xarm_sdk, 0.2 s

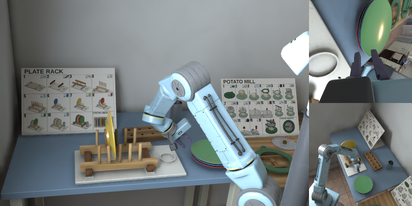R 442 -192 925, -45 -52 -73, -48 -54 69, 23. Camera -153 886 1638, 52 -75 -40, -80 -60 6
arm.set_servo_cartesian([442.0, -192.3, 925.0, 136.6, -0.5, -40.9])
arm.set_gripper_position(272)

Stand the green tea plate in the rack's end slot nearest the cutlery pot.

arm.set_servo_cartesian([438.8, -196.2, 905.4, 135.5, -0.6, -40.8])
